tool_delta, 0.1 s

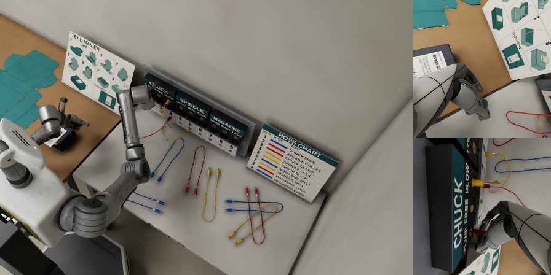R -184 1514 1217, -28 42 86, 36 88 -31, 0, tips 18 39 122, 21 62 123, 7 48 68, -11 46 60. L -451 1584 1063, 84 54 5, 49 -71 -51, 11, tips 17 -31 122, 18 -70 123, 7 -47 80, -11 -43 71. Base. Camera 1715, 7 84 54, 100 -8 0

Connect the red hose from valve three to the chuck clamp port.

R504500503500500500499t502513494i501487493m500500500r500500500 L500500500500500500499t500500500i500500500m500500500r500500499 B500500500
